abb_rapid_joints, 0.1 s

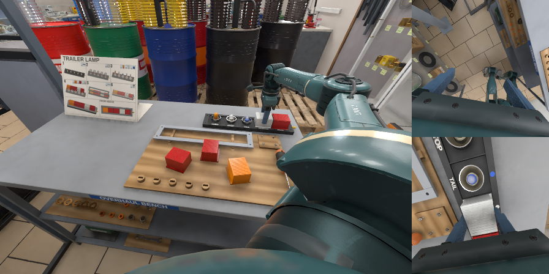R joints 82 74 -89 47 -88 83 -68, 410 -677 54, -1 -2 -100, 66 -75 1, 57. L joints 143 61 -114 92 117 -112 31, 400 361 356, 0 -1 -100, 0 -100 1, 110. Torso joints 298. Base. Head -40 40. Camera 94 -54 475, 58 -49 -65, -64 -77 0
T_ROB_R: MoveAbsJ [81.6,73.8,-89.4,47.3,-88.1,82.8,-67.8], vmax, fine, tool0;
T_ROB_R: g_MoveTo 57.2;
T_ROB_L: MoveAbsJ [143.5,60.6,-114.4,92.2,116.9,-111.8,31.3], vmax, fine, tool0;
T_ROB_L: g_MoveTo 110.0;
Set_torso [297.8];
Set_base [0.0,0.0,0.0];
Set_head [-40.1,40.2];

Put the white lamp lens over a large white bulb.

T_ROB_R: MoveAbsJ [81.4,73.8,-89.5,47.5,-88.0,82.6,-67.7], vmax, fine, tool0;
T_ROB_R: g_MoveTo 70.2;
Set_head [-40.0,40.2];
